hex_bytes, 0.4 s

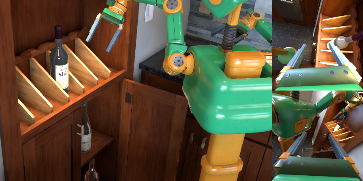R 411 605 1570, -74 22 -64, -67 -21 71, 80. L -98 610 1432, -40 79 -46, -90 -24 37, 80. Camera 1780, 4 49 87, 100 -8 0

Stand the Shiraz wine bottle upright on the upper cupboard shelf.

8008008008008008000007839C185B683A64A3A000
